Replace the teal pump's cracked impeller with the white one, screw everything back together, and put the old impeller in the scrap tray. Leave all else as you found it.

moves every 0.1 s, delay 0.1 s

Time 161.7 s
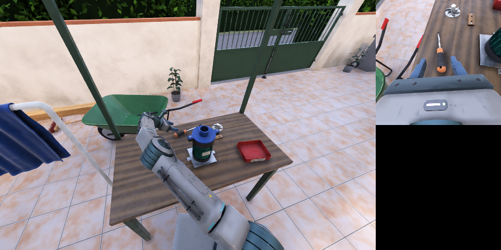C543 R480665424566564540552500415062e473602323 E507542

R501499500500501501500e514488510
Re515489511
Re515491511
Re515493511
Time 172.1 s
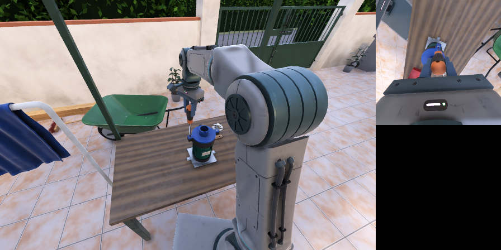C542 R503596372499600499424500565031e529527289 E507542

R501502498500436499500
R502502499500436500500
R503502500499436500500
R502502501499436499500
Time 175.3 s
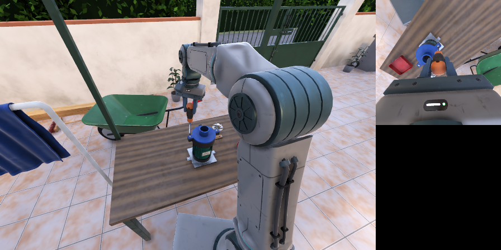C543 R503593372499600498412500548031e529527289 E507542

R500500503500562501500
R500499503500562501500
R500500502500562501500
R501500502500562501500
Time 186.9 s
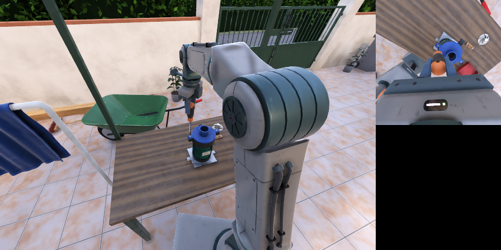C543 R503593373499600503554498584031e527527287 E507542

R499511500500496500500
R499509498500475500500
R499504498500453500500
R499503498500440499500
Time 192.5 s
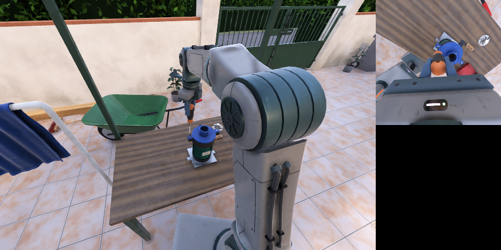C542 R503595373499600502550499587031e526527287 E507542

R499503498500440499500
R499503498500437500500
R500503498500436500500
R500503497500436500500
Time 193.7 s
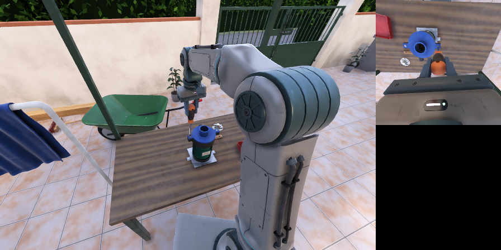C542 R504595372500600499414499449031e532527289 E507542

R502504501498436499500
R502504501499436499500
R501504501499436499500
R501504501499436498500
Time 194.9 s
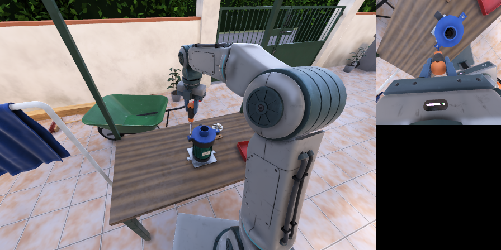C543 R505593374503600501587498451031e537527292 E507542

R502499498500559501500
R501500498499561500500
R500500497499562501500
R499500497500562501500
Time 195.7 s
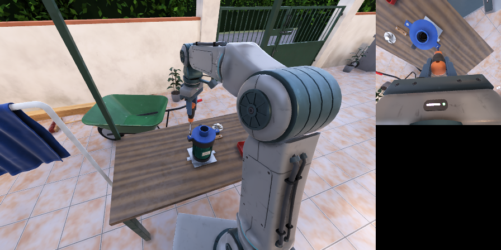C543 R505593372501600497440498420031e534527290 E507542

R498499499500562500500
R498500500500562501500
R497500500500562501500
R498499500500562501500
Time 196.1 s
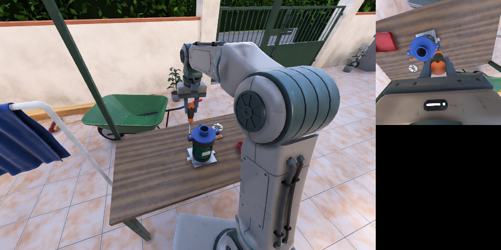C543 R504593371498600497400498495031e532527289 E507542

R498499502500562501500
R498500502500562501500
R498500502500562501500
R499500502500561501500
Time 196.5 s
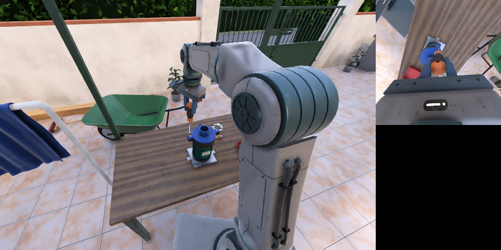C543 R503593372497600499432499574031e531527288 E507542

R500499502500561501500e492499497
R501499503500562501500
R500500503500562501500
R501500502500558501500
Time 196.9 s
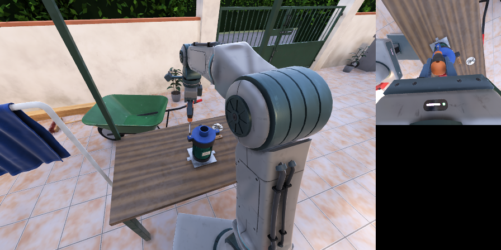C543 R503593373498600502513498599031e528527287 E507542

R501499501500537501500
R500499500500515500500
hold
hold
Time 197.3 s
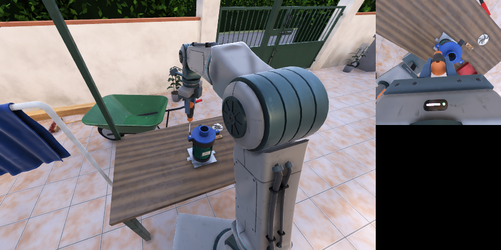C543 R503593373499600503554498584031e527527287 E507542

R501507500
R501512500500496500500
R500510499500476500500
R499504498500453499500
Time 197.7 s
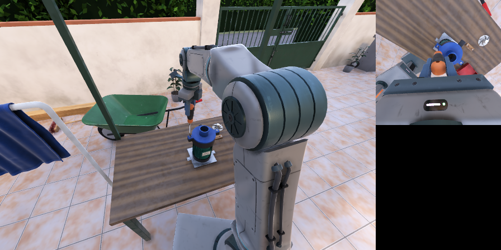C542 R503595373499600503550498587031e527527287 E507542

R499504498500439499500
R500504498500436499500
R501504497500436499500
R501504497500436499500
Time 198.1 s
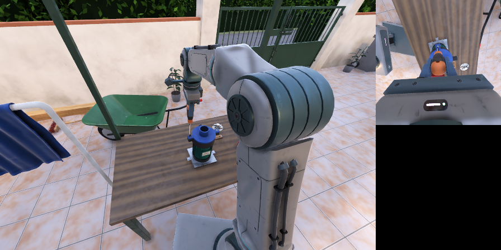C542 R503595373497600501470498595031e529527288 E507542

R501504498499436499500
R501504498499436499500
R502504498499436499500
R502504498500435499500
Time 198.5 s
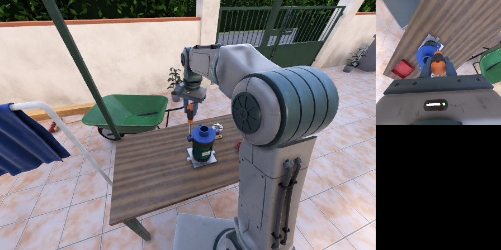C542 R503595372497600499407498536031e531527289 E507542

R503504499499435499500
R503504500499436499500
R503504500499436499500
R502504501499436498500
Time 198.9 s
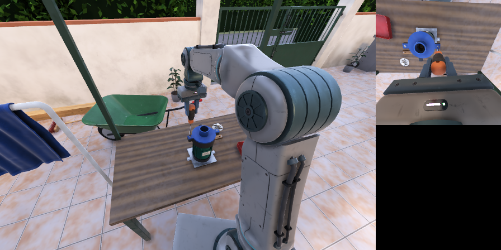C542 R505595372499600498414498449031e533527290 E507542

R502504501499436498500
R501504502499436498500
R501504502499436499500
R501504502499436499500
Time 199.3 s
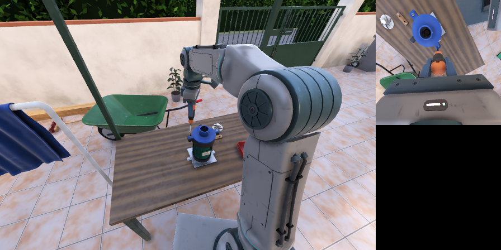C542 R505595373501600499486499401031e534527291 E507542

R500504502499436498500
R500503502500441498500
R500497501
R501492500499494500500
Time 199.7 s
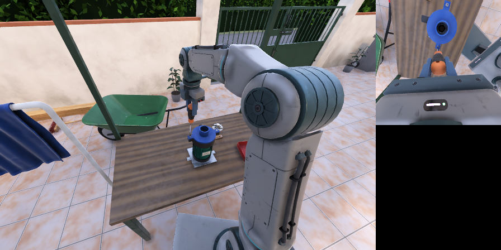C542 R505595373502600501564499423031e536527292 E507542

R501491499499505500500
hold
hold
hold
R500500499500524500500
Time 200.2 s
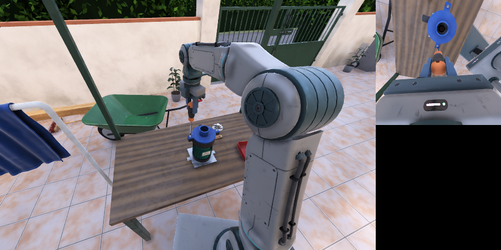C543 R505593373503600499561498421031e536527292 E507542

R500500498500549500500
R500500498500561500500
R500500497500561501500
R499500497500561501500
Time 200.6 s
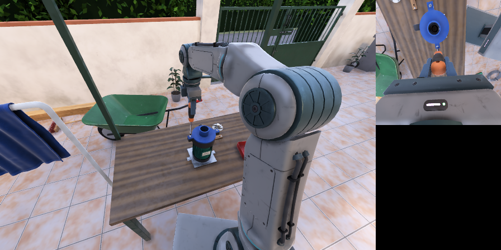C543 R505593373503600498512498401031e535527292 E507542

R499500497499562501500
R498500498499562501500
R498500499500561501500
R497499499500561501500
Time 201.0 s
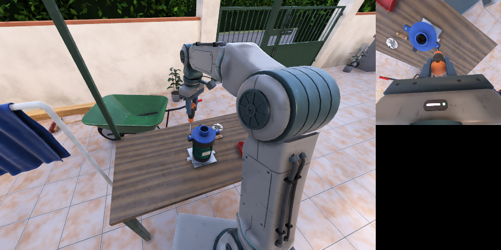C543 R505593372500600497431498427031e534527291 E507542

R497499499500562501500
R498500500499562501500
R498500501499562501500
R498499502500562501500
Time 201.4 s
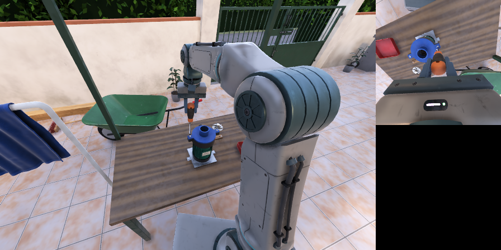C543 R504593371498600498400498506031e532527289 E507542

R498499502500562501500
R498499501500561501500
R499500502500561501500
R500500503500562500500
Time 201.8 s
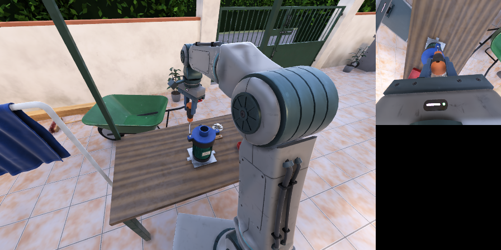C543 R503593372497600500441498580031e530527288 E507542

R500500503500562501500e491501498
R500500502500562501500
R500499502500558501500
R502499501500537500500
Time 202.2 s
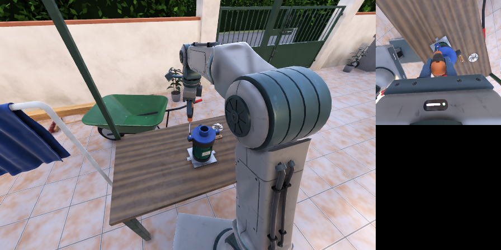C543 R502593373498600502524498597031e528527287 E507542

R501500501500515500500
hold
hold
R500506499
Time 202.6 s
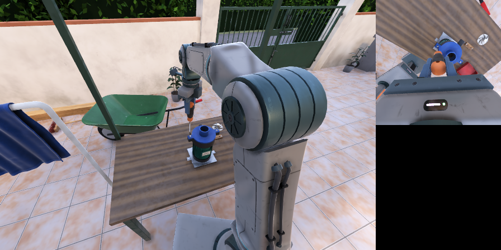C543 R503593374499600503554498584031e527527287 E507542

R500511499500496500500
R499509498500475500500
R499505498500452500500
R499505498500439500500
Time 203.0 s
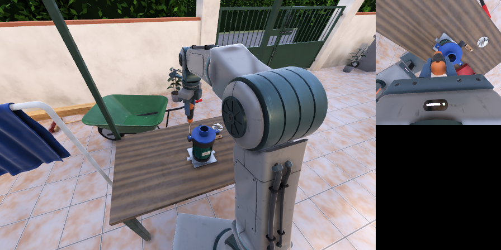C542 R503595373499600503543498590031e527527287 E507542

R499505498500437500500
R499505498500436500500
R500505498500436500500
R500504498500436500500
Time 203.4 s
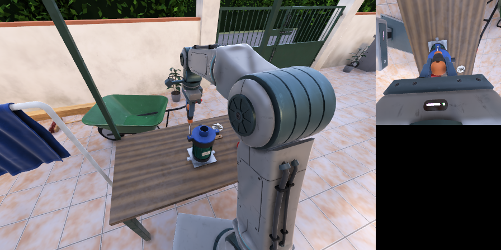C542 R503595372497600501459498591031e529526288 E507542

R501503499501433499490
R501503501502432499490
R501502501501433500490
R501502501501433500490
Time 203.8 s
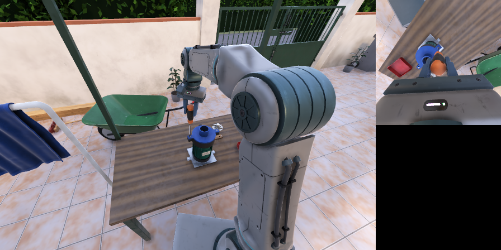C542 R503595371498600497404499527034e531527290 E507542

R501502502502433501500
R500502502501434502490
R500501502501434502490
R499501503500434502490
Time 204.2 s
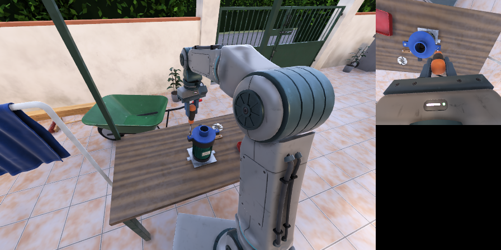C542 R505595372501600495419499442030e532527291 E507542

R497501502500433502490
R497501501500432501490
R496501500499432501490
R496501500498432501490
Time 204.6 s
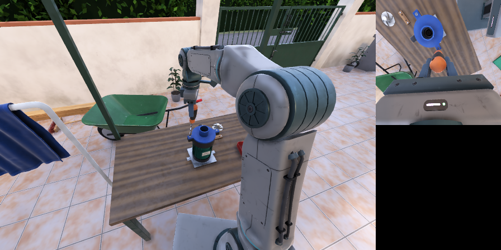C543 R505596373505600498494499400033e534527292 E507542

R498499501498438501500
R499494499497464501490
R500489498497492501490
R501488498498503501490
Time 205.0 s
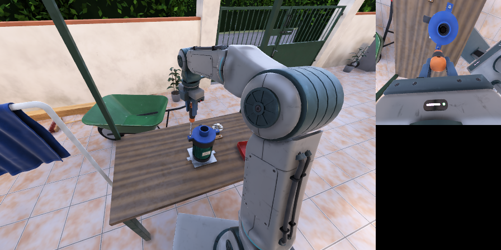C543 R505595374504600501563498423032e536527292 E507542

hold
R500499500
hold
hold
